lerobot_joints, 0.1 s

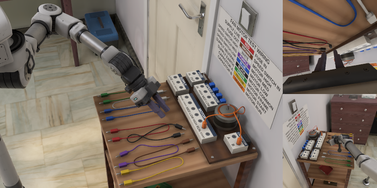R joints -54 86 102 131 120 36 -25, 658 -227 876, 33 -68 -65, 90 44 0, 24. Torso joints 622. Base. Camera 80 -944 1802, 41 61 -68, 83 -56 -1
{"j1.pos": -53.6, "j2.pos": 86.1, "j3.pos": 102.4, "j4.pos": 131.3, "j5.pos": 120.1, "j6.pos": 36.4, "j7.pos": -25.1, "grip.pos": 22, "t1.pos": 621.7, "forward.pos": 0.0, "left.pos": 0.0, "turn_left.pos": 0.0}

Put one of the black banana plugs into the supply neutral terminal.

{"j1.pos": -50.7, "j2.pos": 85.0, "j3.pos": 102.2, "j4.pos": 129.1, "j5.pos": 121.3, "j6.pos": 37.1, "j7.pos": -26.1, "grip.pos": 22, "t1.pos": 621.8, "forward.pos": 0.0, "left.pos": 0.0, "turn_left.pos": 0.0}
